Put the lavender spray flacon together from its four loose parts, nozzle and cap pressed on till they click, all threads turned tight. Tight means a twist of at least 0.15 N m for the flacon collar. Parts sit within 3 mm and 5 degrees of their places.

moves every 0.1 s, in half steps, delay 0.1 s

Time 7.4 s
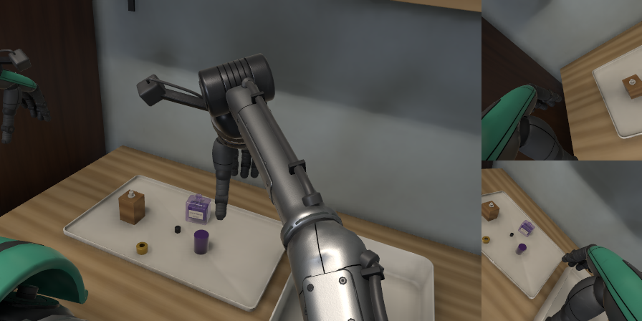C529 R507578372501600500519500598096t515488623i521606624m504606625r487607622l472604602e523549267 L400588432500600501481501402096t515512623i521394624m504394625r487393622l472396602e321576384

hold
B501496500
B502485500
B504469500
B505456500
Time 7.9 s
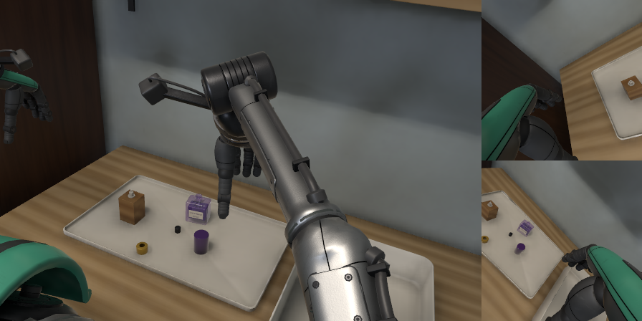C529 R510577372502600500519500598096t515488623i521606624m504606625r487607622l472604602e529549267 L404588432501600501481501402096t515512623i521394624m504394625r487393622l472396602e326576384

B506447500
B506445501
B507447501
B506455500
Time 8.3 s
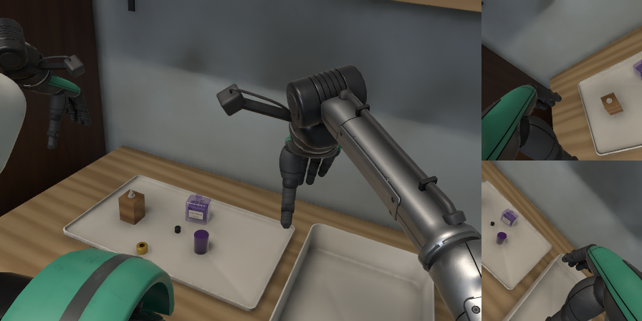C529 R532578370500600500519500598096t515488623i521606624m504606625r487607622l472604602e545549266 L425588430500600501481501402096t515512623i521394624m504394625r487393622l472396602e342576382

B504466500
B502482500
hold
hold
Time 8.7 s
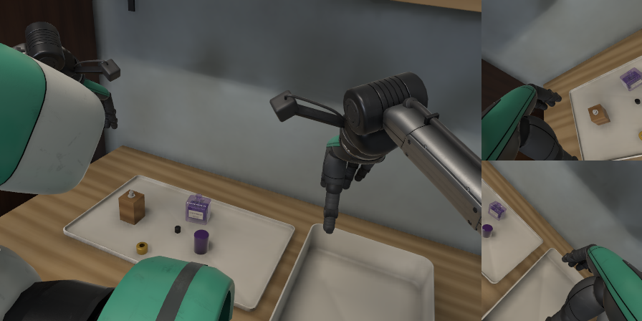C529 R544578369500600500519500598096t515488623i521606624m504606625r487607622l472604602e559549265 L437588429500600501481501402096t515512623i521394624m504394625r487393622l472396602e357576382

hold
hold
hold
hold
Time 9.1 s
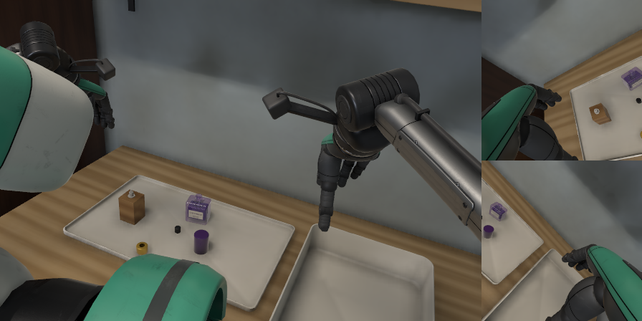C529 R543578370501600500519500598096t515488623i521606624m504606625r487607622l472604602e559549265 L436588429500600501481501402096t515512623i521394624m504394625r487393622l472396602e357576382

hold
hold
hold
hold
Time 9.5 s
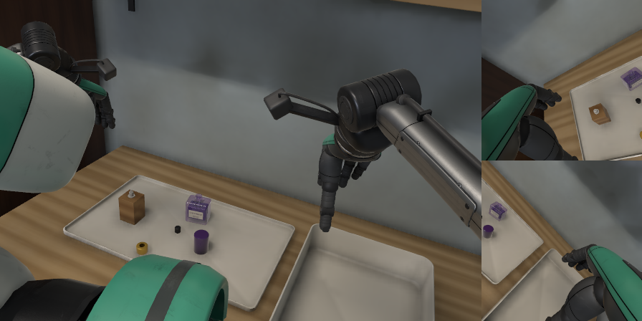C529 R542577370501600500519500598096t515488623i521606624m504606625r487607622l472604602e559549265 L436588429500600501481501402096t515512623i521394624m504394625r487393622l472396602e357576382

R502502499 L502502499
R501514502e508524507 L501514502e508532507
R499530503498500501500e513550514 L499534503498500501500e517566517
R500550504e512568516 L500554504e521592521
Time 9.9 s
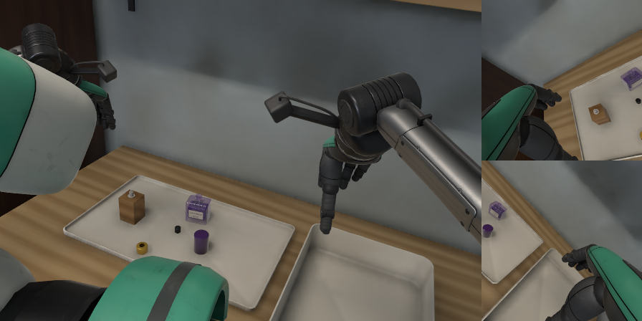C529 R543579369501600500519500598096t515488623i521606624m504606625r487607622l472604602e559550265 L436590429500600501481501402096t515512623i521394624m504394625r487393622l472396602e357578382

R501558506e507568510 L503560505e518594520
R502552504e501560506 L501552502e516584519
R500544500e498554505 L501544497e516574519
R499538498e498552505 L499538498e514566520
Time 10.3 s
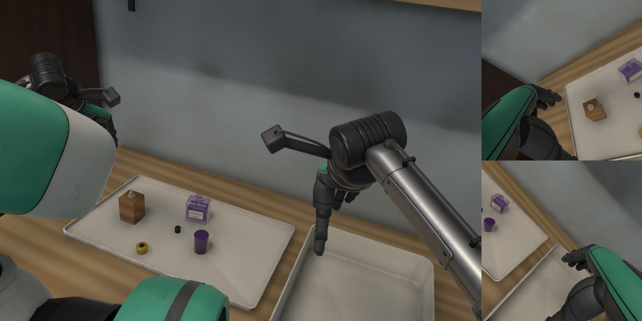C529 R543591371500600499519501598096t515488623i521606624m504606625r487607622l472604602e561563268 L436602430500600500481500402096t515512623i521394624m504394625r487393622l472396602e360596386

R499540498e497554504 L500540500e516566521
R499540498e495556504 L500540500e517568523
R499540498e495560504 L501538497e521572526
R501532497e496562506 L498530496e524566527
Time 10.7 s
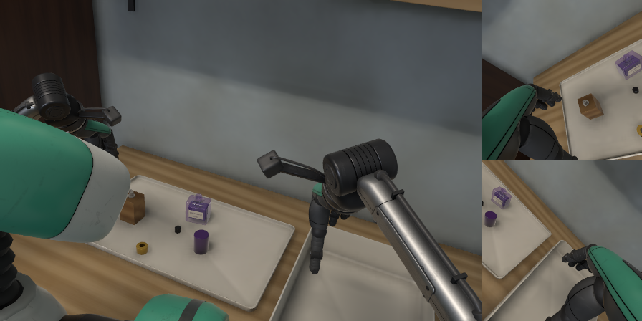C529 R543599370500600499519501598096t515488623i521606624m504606625r487607622l472604602e560574268 L436610430500600500481500402096t515512623i521394624m504394625r487393622l472396602e363610390

R500520496e499558507 L500518496e519548526
R499504494502500499500e500536504 L500502496502500499500e507518514
hold
L498492496
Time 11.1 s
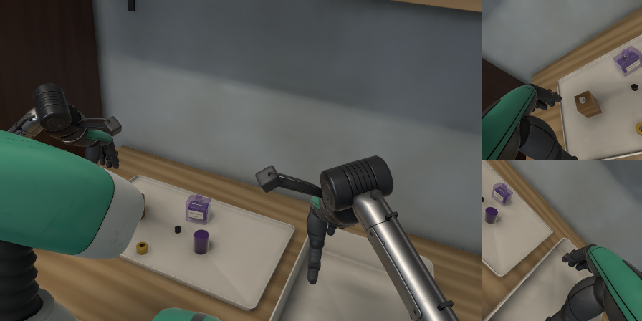C529 R543602370501600501519499598096t515488623i521606624m504606625r487607622l472604602e560585269 L436612430501600501481501402096t515512623i521394624m504394625r487393622l472396602e367620395

hold
hold
hold
hold
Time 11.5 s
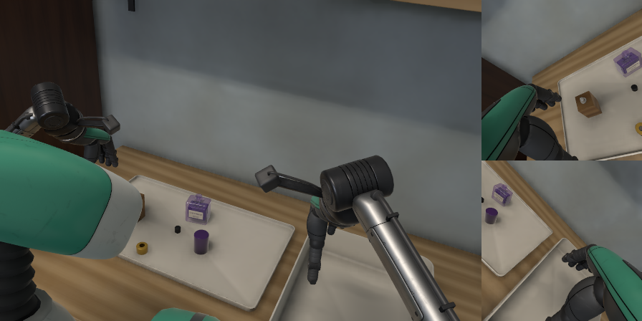C529 R543602370501600500519500598096t515488623i521606624m504606625r487607622l472604602e560585269 L436613429501600501481501402096t515512623i521394624m504394625r487393622l472396602e366620394

Ri501500500r500489501l500498501
Ri502500500m501500500r500458494l502476507
Rm502500500r502436467l506446496
Ri502500500m502500500r503447447l507438468
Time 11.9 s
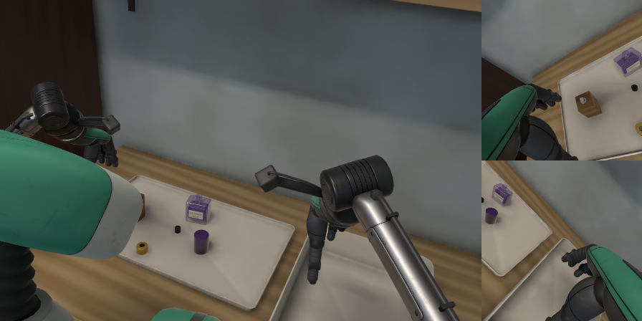C529 R543602369501600500519500598096t515488623i523605624m505606625r488565615l474579609e560585269 L436613429501600501481501402096t515512623i521394624m504394625r487393622l472396602e366620394

Rr502475452l504461454
Rl501487464
Rl501500483
Rr500500498l501500495
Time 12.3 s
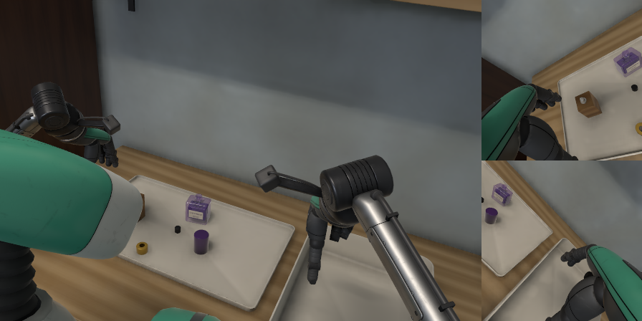C529 R543602369501600500519500598096t515488623i524605624m506606625r490540567l478539563e560585269 L436613429501600501481501402096t515512623i521394624m504394625r487393622l472396602e366620394

Rl501500496 Lm500502500
Rl500500498 Li498500500m500519499r500511501l500502501
Li496500500m500544485r500542494l502524507
Li495500500m501556462r502564467l506554496
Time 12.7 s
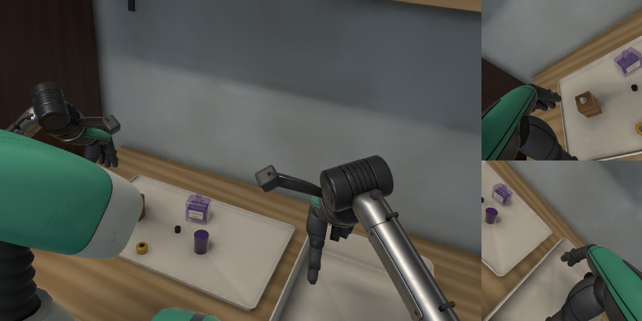C529 R543602370501600500519500598096t515488623i524605624m506606625r490540566l478539560e560585269 L436613429501600501481501402096t515512623i520394624m504405625r488399622l472397603e366620394

Lm502543456r503553447l507562468
Li498500500m502519467r502525453l504540454
L500500500r501504475l502513464
Lm501501493
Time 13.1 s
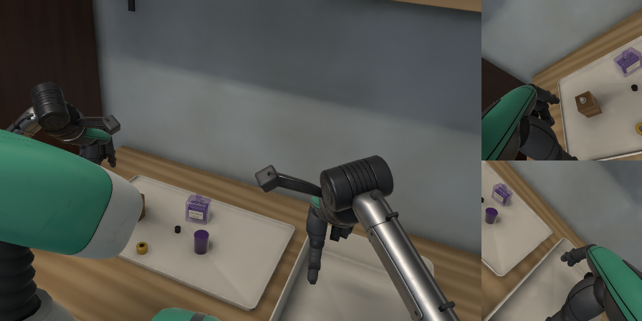C529 R543602370501600500519500598096t515488623i524605624m506606625r490540566l478539560e560585269 L436613429501600501481501402071t515512623i516396624m506456580r490460571l478462570e366620394

Lm500500496r500500498
Re493490494 Lr500500498l501500498
Re480472485
Re467458478 Ll500500498
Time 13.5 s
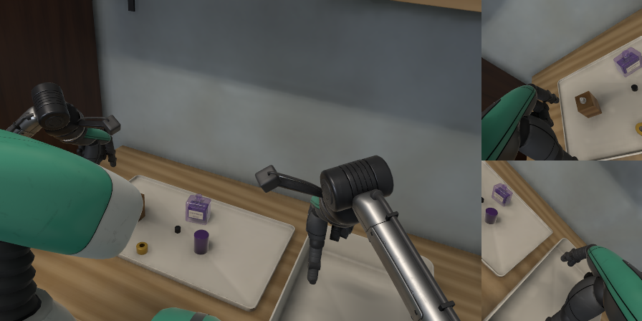C529 R543602370501600500519500598096t515488623i524605624m506606625r490540566l478539560e559584269 L436613429501600501481501402072t515512623i516395624m506456575r490460567l479461562e366620394

Re463456478 Ll500500498
hold
hold
Ll500500499
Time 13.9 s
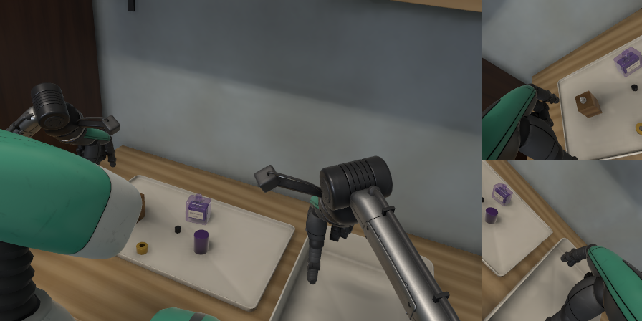C529 R543602370501600500519500598096t515488623i524605624m506606625r490540566l478539560e554577265 L436613429501600501481501402072t515512623i516395624m506456575r490460566l479461560e366620394

hold
hold
R491500522502500508500t500501500i500497501m500499500e508492518 L510502517t500499500i500501500e502488504
R480502547504500518500t500506501i500490501m500493500 L520504537t500494502i500506502e503474505
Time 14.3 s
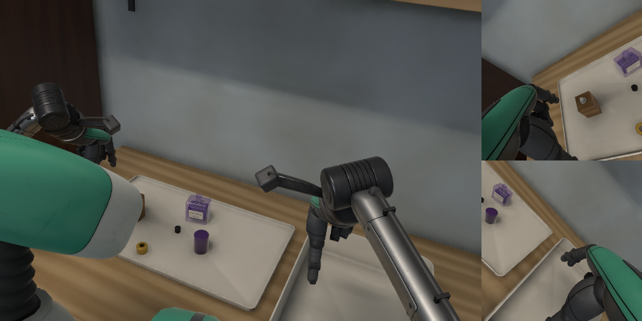C529 R543602370500600500519500598096t515488623i524605624m506606625r490540566l478539560e554577265 L436613429501600501481501402072t515512623i516395624m506456575r490460566l478461560e366620394

R470506574504500527500t500512501i500485501m500488500 L527512553498500501500t500489501i500511501e503464507
R464510588506500532500t500514501i500488500m500488500 L532518558t500485501i500515501e505464506
R459516597509502538500t500512500i500497500m500488500 L529526557500500500500t500488500i500512500e507472506
R456520600510502540500t500504500i500497500m500495500 L526530550t500490500i500510500e511488504
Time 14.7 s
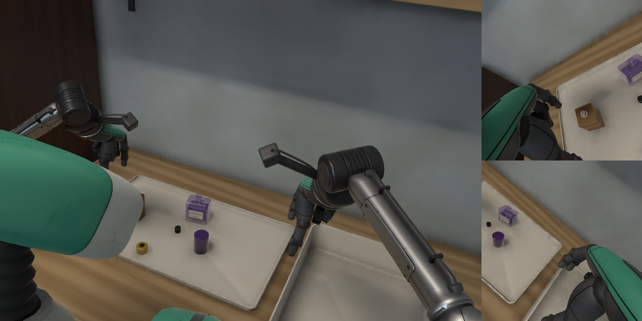C529 R534604388478597504519500598074t515502624i524590626m506593625r490540566l478539560e562576281 L443616441500600499481499402049t515497625i516410625m506456575r490460566l478461560e368612396

R456526600510502540500t500501500i500499500m500499500 L521536539t499489500i499512500
R456528600510502540500t500506500i500496500m500499500r500501499e520500579 L517540532t500487500i500512500
R456532600510502540500t500502500i500499500m500498500e510492577 L510538522t500489500i500511500
R456534600510502540500t500504500i500499500e504490580 L506530513t500491500i500512500
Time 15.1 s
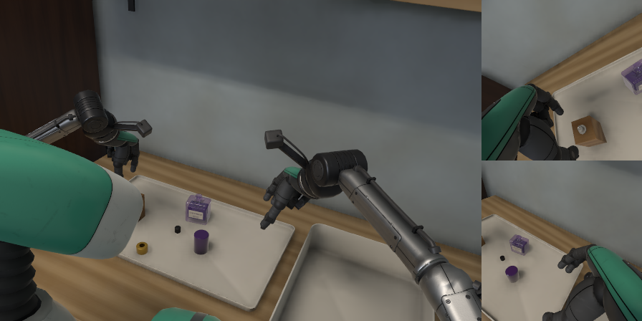C529 R526609405456589508519501598068t515506624i524588626m506590625r490540566l478539560e566576294 L446623448500600500481500402032t515486625i515422626m506456575r490460566l478461560e370613396

R458540599510502540500t500498500e503498582 L503516505t500491500i500505500
R459544597512502539500e503508587 L501506502500500500500t500492500i500506500
R461550596512502539500e504524589 Lt500497499i500506499m500500499
R460552594512502539500e504540589 Lt501488497i502517496m500500497r500499498l501499498
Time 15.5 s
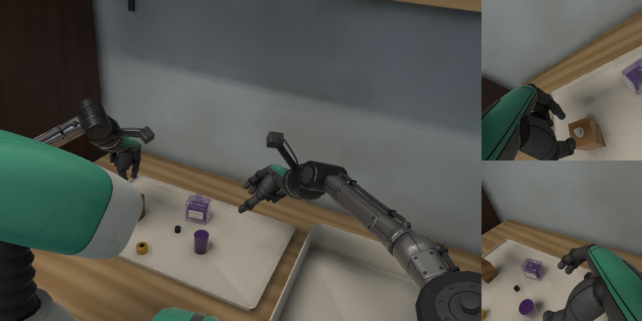C529 R515618428431572513519500598068t515506624i524588626m506588625r490541566l478539560e567576316 L447626449500600500481500402016t515475625i515432626m506456574r490460566l478461560e370615396

R461562587510502540500 Lt500499500i500502500m500501500r500499500l501500500
R465564581509502538500 Lt501491498i501506498m500500499r500499499l500500499
R472566566509502533500 Lt499504501i498492502m500500502r500500501l500500501
R476564553507504530500 Lm500500501
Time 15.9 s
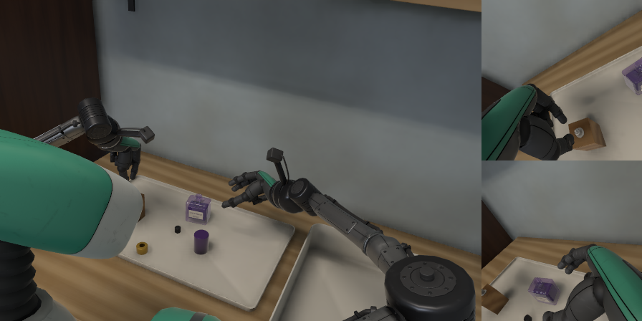C529 R507630444416551516519501598068t515505624i524588626m506588625r490541566l478539560e567591332 L447626449500600500481500402006t516469623i516439624m506456573r490459565l479461559e370615396

R482554537506504522500
R489540523 Lt500502501
R493520512 Li500499500
hold
